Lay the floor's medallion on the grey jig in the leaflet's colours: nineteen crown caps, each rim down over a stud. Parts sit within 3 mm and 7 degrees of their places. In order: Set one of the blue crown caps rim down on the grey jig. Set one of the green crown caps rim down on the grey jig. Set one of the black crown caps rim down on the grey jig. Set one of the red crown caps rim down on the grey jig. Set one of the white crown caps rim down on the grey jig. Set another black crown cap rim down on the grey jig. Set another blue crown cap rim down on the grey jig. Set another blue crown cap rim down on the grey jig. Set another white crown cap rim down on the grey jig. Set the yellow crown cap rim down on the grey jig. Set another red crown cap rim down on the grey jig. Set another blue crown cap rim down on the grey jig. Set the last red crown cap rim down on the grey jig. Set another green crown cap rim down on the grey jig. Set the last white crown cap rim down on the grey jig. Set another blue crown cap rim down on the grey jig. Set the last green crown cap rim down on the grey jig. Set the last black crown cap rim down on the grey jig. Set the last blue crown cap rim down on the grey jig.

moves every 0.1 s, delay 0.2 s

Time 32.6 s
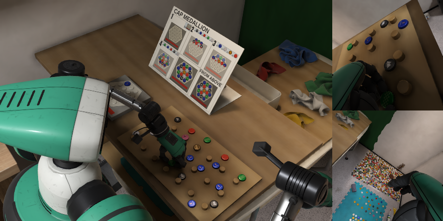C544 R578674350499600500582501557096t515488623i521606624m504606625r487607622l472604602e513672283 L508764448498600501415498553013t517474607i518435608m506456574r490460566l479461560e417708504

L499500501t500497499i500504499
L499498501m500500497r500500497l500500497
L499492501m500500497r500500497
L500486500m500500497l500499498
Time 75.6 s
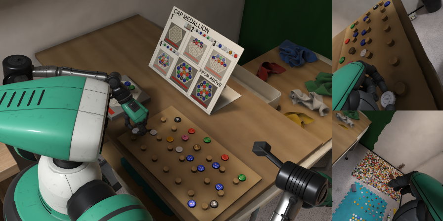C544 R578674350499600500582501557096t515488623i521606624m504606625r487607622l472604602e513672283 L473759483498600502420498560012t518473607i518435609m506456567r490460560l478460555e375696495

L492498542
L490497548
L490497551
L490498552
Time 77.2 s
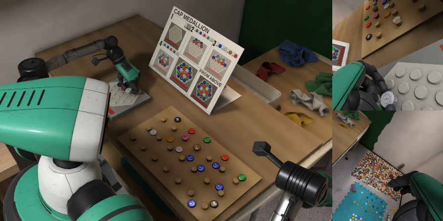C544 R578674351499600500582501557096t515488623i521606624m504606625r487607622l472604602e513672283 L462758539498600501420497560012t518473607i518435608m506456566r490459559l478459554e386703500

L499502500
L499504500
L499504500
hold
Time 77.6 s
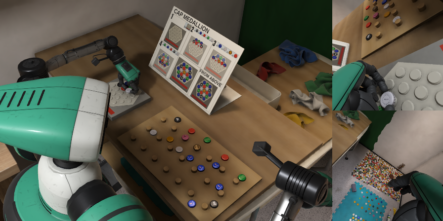C544 R578674351499600500582501557096t515488623i521606624m504606625r487607622l472604602e513672283 L462758539498600502420497560012t516473607i518435608m506456566r490459559l478459554e386703500

hold
Lt500499499i501504498
L500499500i500501500
Lt500501500i500499500
L500498500t500502500i500498500
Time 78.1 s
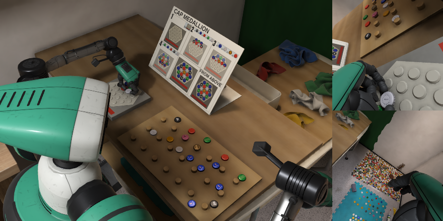C544 R578674350499600500582501557096t515488623i521606624m504606625r487607622l472604602e513672283 L461759539498600502420497560012t516473607i518435608m506456566r490459559l478459554e386703500

L500496500t500503500i500497500
L500493499t500508501i499492499m500500504r500501503l500500502
L503494494t500505500m500500506r500502503
L507497488500501500500m500500506r500502503
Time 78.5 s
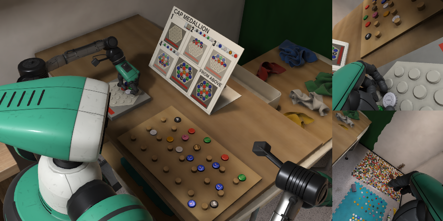C544 R578674351499600500582501557096t515488623i521606624m504606625r487607622l472604602e513672283 L461758539498600502420497560015t516475607i518433609m506456566r490459559l478459554e386703500

L513499479500502500500t500500499m500500504r500500502l500500502
L518500470500502500500r500500502
L523500461500502500500r500500502l500500502
L526499456500503500500r500500503l501501503
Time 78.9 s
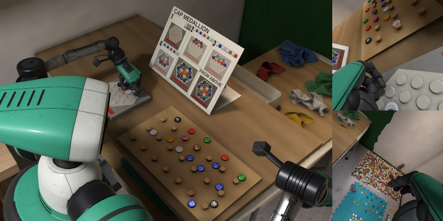C544 R578674351499600500582501557096t515488623i521606624m504606625r487607622l472604602e513672283 L464757535498600502421497561023t516480607i517426608m506457573r490461563l478460556e385703500

L528499454e502498501
L528499454500503500500
L527499454500503500500
L527500454499503499500
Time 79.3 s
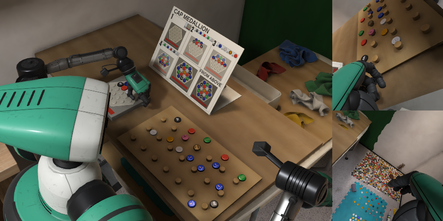C544 R578674350499600500582501557096t515488623i521606624m504606625r487607622l472604602e513672283 L474757518497600502423497564023t516480606i517426608m506457574r490460566l479460559e385702500

L527500454499503499500
L528499454500503500500
L528499454500503500500
L528499454
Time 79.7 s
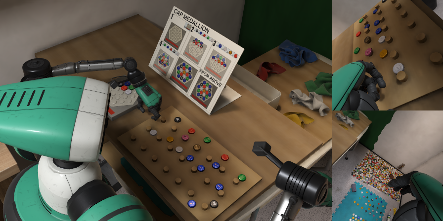C544 R578674351499600500582501557096t515488623i521606624m504606625r487607622l472604602e513672283 L486757499498600502426497567023t516480606i517426608m506457574r490460566l479461560e390705501

L527500454500503499500
L527499454500503500500e531509503
L528499454500503500500e535508502
L528499454500503500500e537508500
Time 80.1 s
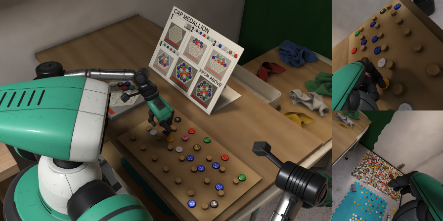C544 R578674351499600500582501557096t515488623i521606624m504606625r487607622l472604602e513672283 L497757480498600502429497570023t516480606i517426608m506457574r490460566l479461560e400709503

L527500453500503499500
L527500454500503499500
L527500454
L528499454500503500500
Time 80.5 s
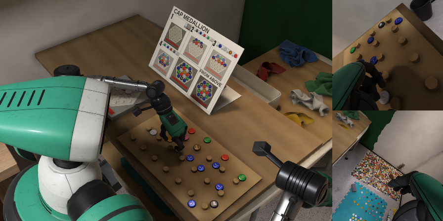C544 R578674351500600500582501557096t515488623i521606624m504606625r487607622l472604602e512672283 L508757462498600502432497573023t516480606i517426608m506457574r490460566l479461560e415713503

L528499454500503500500
L528499454500503499500e543502485
L527500454500503499500e542501483
L527500454500503499500e541501479
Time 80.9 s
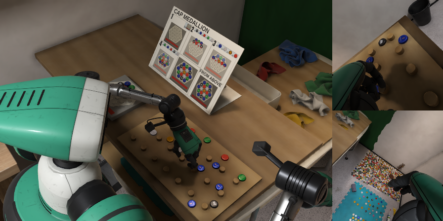C544 R578674351500600500582501557096t515488623i521606624m504606625r487607622l472604602e512672283 L518757445497600502434496575023t516480606i517426608m506457574r490460566l479461560e433716498

L527500454500503499500e541502475
L527498455500502499500e539500473
L524500459500502500500e534500473
L522500465499502499500e528499475
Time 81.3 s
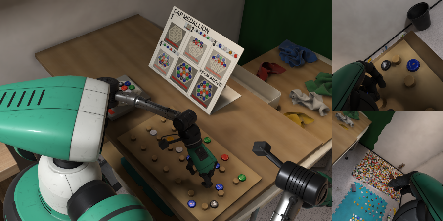C544 R578674351499600500582501557096t515488623i521606624m504606625r487607622l472604602e512672283 L530757426498600503438497578023t516480606i517426608m506457574r490460566l479461560e451717490

L516504474499502499500
L510507483
L505506492
hold
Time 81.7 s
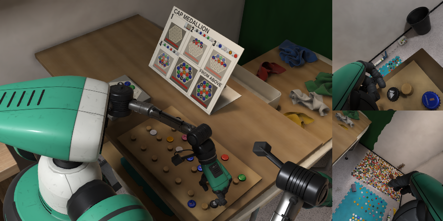C544 R578674350499600500582501557096t515488623i521606624m504606625r487607622l472604602e513672283 L540757409498600502440497580023t516480606i517426608m506457574r490460566l479461560e463716479

hold
hold
L500502499
L501504499
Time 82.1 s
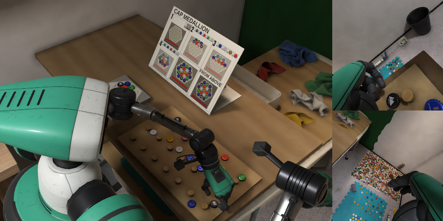C544 R578674351499600500582501557096t515488623i521606624m504606625r487607622l472604602e513672283 L541759407498600502441497580023t516480606i517426608m506457574r490460566l479461560e464717477

L501509499
L501512499
L500512499
L500508500
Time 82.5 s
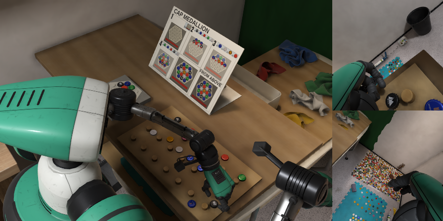C544 R578674350499600500582501557096t515488623i521606624m504606625r487607622l472604602e513672283 L542761407498600502440497580023t516480606i517426608m506457574r490460566l479461560e464718477

hold
hold
hold
Lt501495500i500505500
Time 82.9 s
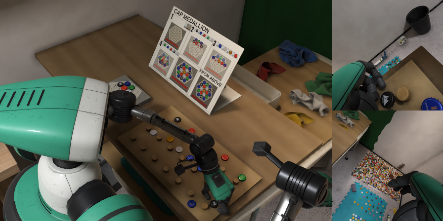C544 R578674350499600500582501557096t515488623i521606624m504606625r487607622l472604602e513672283 L542764407498600502441497580023t516480606i517426608m506457574r490460566l479461560e464720476

hold
Li501505500
Lt500498500i500505500
Li500505500
Lt500498500i500505500
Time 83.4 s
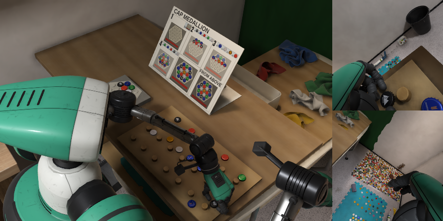C544 R578674350499600500582501557096t515488623i521606624m504606625r487607622l472604602e513672283 L542764407498600502441497580017t517476606i517430608m506457574r490460566l479461560e464720477

Lt501497500i501505500
Li500501500
Lt500499499i500502499r500499499l500500499
L499501500t500498498i501503498m500500497r500500497l500500497
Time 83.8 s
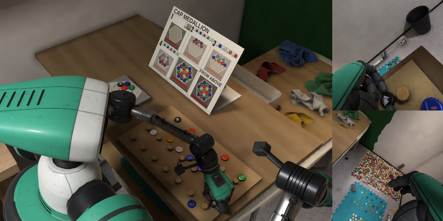C544 R578674350499600500582501557096t515488623i521606624m504606625r487607622l472604602e513672283 L542764407498600502441497580013t517474607i518436608m506457574r490460566l479461560e464720477

L499499500t500497498i501505498
L500497500m500500497r500500497l500500497
L500492500m500500497r500500497
L500485500m500500497l500500498
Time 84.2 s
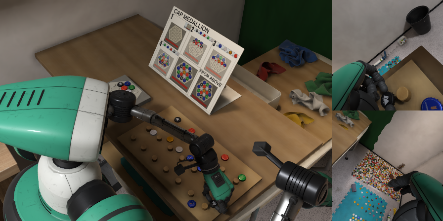C544 R578674350499600500582501557096t515488623i521606624m504606625r487607622l472604602e513672283 L542764407498600502441497580012t518473607i518435608m506457571r491460564l479460557e464720477

L497484503m500500497r499499498l500499498
L494489509
L487496519
L480499530m500499499r500499499
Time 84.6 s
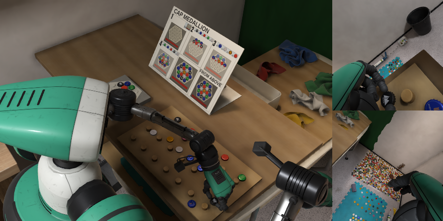C544 R578674350499600500582501557096t515488623i521606624m504606625r487607622l472604602e513672283 L541759407499600502441497580012t518473607i518435608m506457568r490460561l479460555e464718477

L472500537e468499529
L467500541
L465500542
L464500542
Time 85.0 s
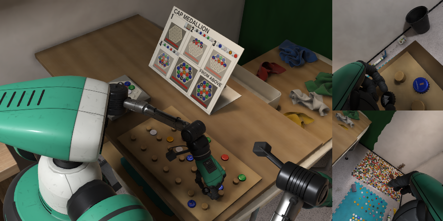C544 R578674350499600500582501557096t515488623i521606624m504606625r487607622l472604602e513672283 L534759417499600502440498580012t518473607i518435608m506456566r490459560l478459554e455718486

L463500542
L464500542
L464500542e452491516
L464500542
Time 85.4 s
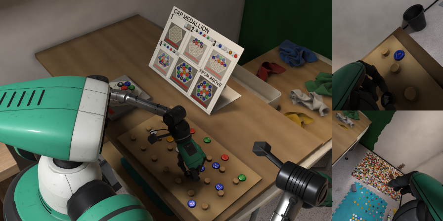C544 R578674350499600500582501557096t515488623i521606624m504606625r487607622l472604602e513672283 L521758432499600502440498580012t518473607i518435608m506456566r490459559l478459554e437718497

L463500542
L463501542
L463500542
L464500542
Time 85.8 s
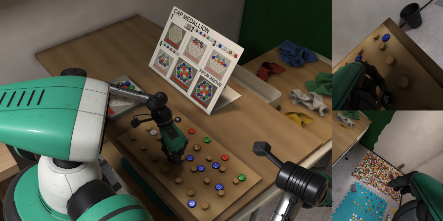C544 R578674350499600500582501557096t515488623i521606624m504606625r487607622l472604602e513672283 L505758451499600502440498580012t518473607i518435608m506456566r490459559l478459554e416714502

L464500542
L466500544
L469500546t499498499
L474500548
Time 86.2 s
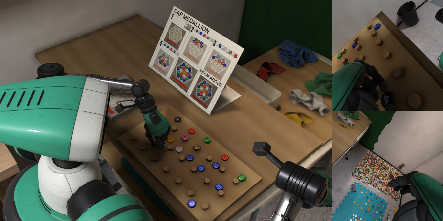C544 R578674351499600500582501557096t515488623i521606624m504606625r487607622l472604602e513672283 L492758466499600502440498580012t518473607i518435608m506456566r490459559l478459554e397709502

L479500550
L483499552500500500500
L485498553
L486496553
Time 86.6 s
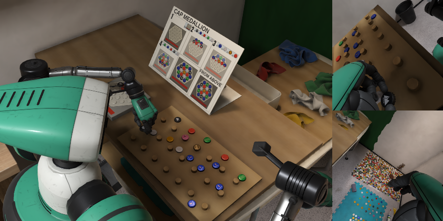C544 R578674350499600500582501557096t515488623i521606624m504606625r487607622l472604602e513672283 L479758488499600502441497580012t518473607i518435608m506456566r490459559l478459554e386704500

L486496553e504497502
L486497553
L486499552
L487501548
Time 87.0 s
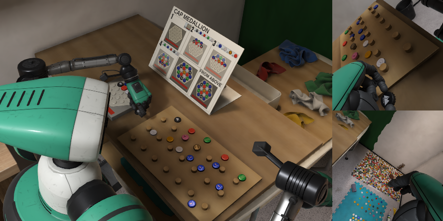C544 R578674351499600500582501557096t515488623i521606624m504606625r487607622l472604602e513672283 L473757509499600502440498580012t518473607i518435608m506456566r490459559l478459554e386703500

L489501540
L493502529
L496502517
hold
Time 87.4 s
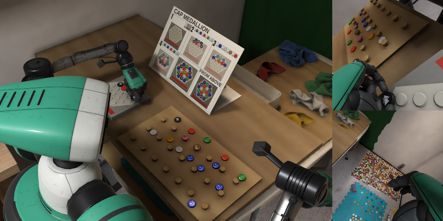C544 R578674351500600500582501557096t515488623i521606624m504606625r487607622l472604602e513672283 L468757529499600501440498580012t518473607i518435608m506456566r490459559l478459554e390704501

hold
hold
L500502500
L500504499
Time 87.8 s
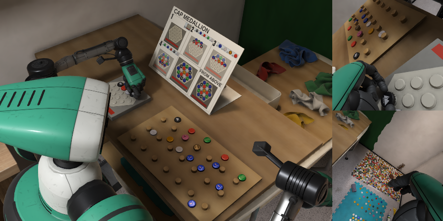C544 R578674351499600500582501557096t515488623i521606624m504606625r487607622l472604602e513672283 L466758533498600502441498580012t518473607i518435608m506456566r490459559l478459554e393705502

hold
hold
L500500500
hold
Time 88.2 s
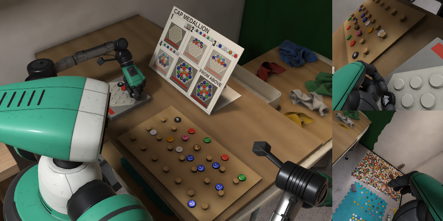C544 R578674351499600500582501557096t515488623i521606624m504606625r487607622l472604602e513672283 L467759533498600502440497580012t518473607i518435608m506456566r490459559l478459554e393705502

hold
Lt499499499i500503499
L500499500t500500501i500501500
Lt500501500i500499500
L500498500t500502500i500498500
L500495500t500504500i500495500m500500501r500500501l500500501
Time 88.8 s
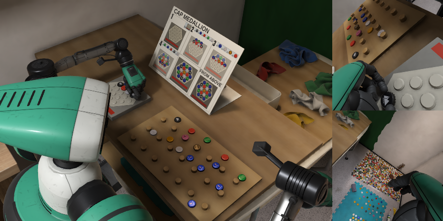C544 R578674350499600500582501557096t515488623i521606624m504606625r487607622l472604602e513672283 L467759533498600502440497580012t517473607i517435609m506456566r490459559l478459554e393705502

L500493499t499507499i499492499m500501504r500500502l500500502
L502494494t499505499m500500505
L506497486m500500505r500500502l500500502
L511499476500501500500m500500504r500500502
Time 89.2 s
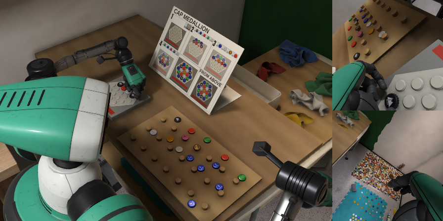C544 R578674351499600500582501557096t515488623i521606624m504606625r487607622l472604602e513672283 L467757533498600502440497580021t517479607i517429608m506456569r490459561l478459555e393705502

L515500466r500500502l500500502
L519500457r500500502
L522499452500501500500m500500501r500500502
L523499449l501501501
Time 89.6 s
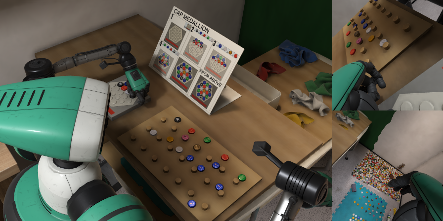C544 R578674351499600500582501557096t515488623i521606624m504606625r487607622l472604602e513672283 L471757524498600502441497581024t516480606i517427608m506456573r490459563l478459557e391705501

L523500448r500501501
L523500448499501499500r500501501e507501502
L523500449l500501501
L523499450500501500500
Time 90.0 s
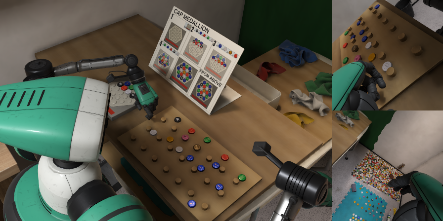C544 R578674350499600500582501557096t515488623i521606624m504606625r487607622l472604602e513672283 L481757501498600503442497581024t516480606i517426608m506456574r490459565l479460559e391705501

L523500449500501500500
L523499449
L523500448
L523500448500501500500
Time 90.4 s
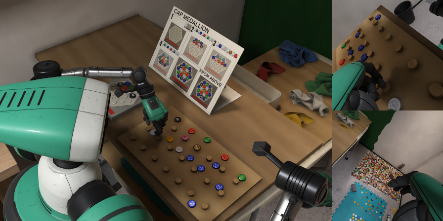C544 R578674351499600500582501557096t515488623i521606624m504606625r487607622l472604602e513672283 L490757480498600503443497582024t516480606i517426608m506456574r490460566l478461560e397707502

L523499449e533508501
L523499449500501499500e535507499
L523499449499501499500e538508497
L523500448e541509494
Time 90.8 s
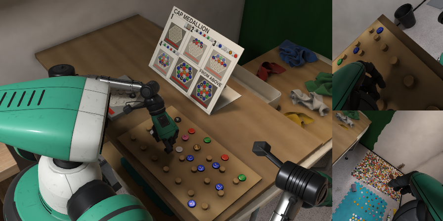C544 R578674351500600500582501557096t515488623i521606624m504606625r487607622l472604602e512672283 L500757460498600503444496583024t516480606i517426608m506456574r490460566l478461560e409712503

L522500449500501500500
L523499450
L523500449500501499500
L523500449500501499500
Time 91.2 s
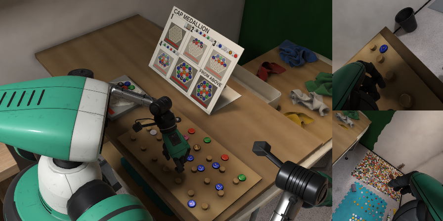C544 R578674351500600500582501557096t515488623i521606624m504606625r487607622l472604602e512672283 L509757439498600503445497584024t516480606i517426608m506456574r490460566l478461560e425715501

L522499450
L520499454
L518500460500501499500e533500480
L513504471e524500484
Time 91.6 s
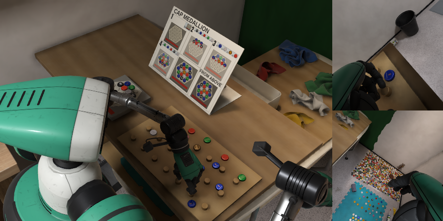C544 R578674351500600500582501557096t515488623i521606624m504606625r487607622l472604602e513672283 L519757418498600503446497584024t516480606i517426608m506456574r490460566l478461560e444718493

L509507481
L504506491
hold
hold
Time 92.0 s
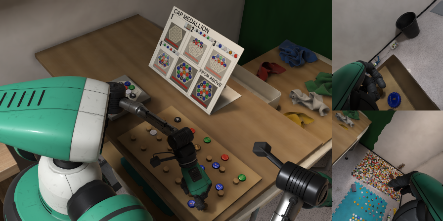C544 R578674350499600500582501557096t515488623i521606624m504606625r487607622l472604602e513672283 L523758408499600503447497585024t516480606i517426608m506456574r490460566l478461560e455718486

L500500501
hold
L500501500
L499502499
L498506499
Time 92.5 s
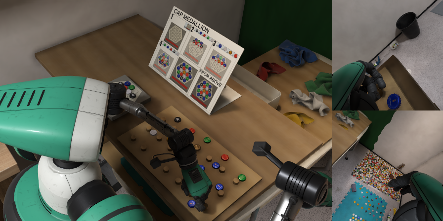C544 R578674350499600500582501557096t515488623i521606624m504606625r487607622l472604602e513672283 L524759407499600503447497585024t516480606i517426608m506456574r490460566l478461560e455719486

L499511499
L499513500
L500510500
L500505500
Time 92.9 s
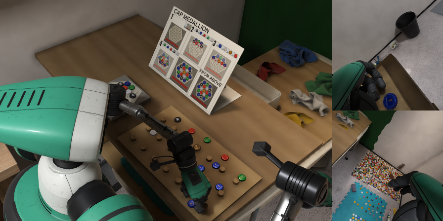C544 R578674350499600500582501557096t515488623i521606624m504606625r487607622l472604602e513672283 L523762406499600503447497585024t516480606i517426608m506456574r490460566l478461560e454720486

L500502500
hold
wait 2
L500501500
hold
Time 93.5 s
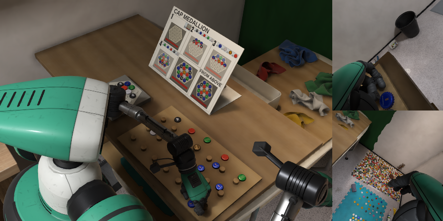C544 R578674350499600500582501557096t515488623i521606624m504606625r487607622l472604602e513672283 L523764406499600503447497585024t516480606i517427607m506456574r490460566l478461560e454721485

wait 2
Lt501495500i501504501
hold
Li500505500
Lt500498500i500505500
Lt500498500i500505500
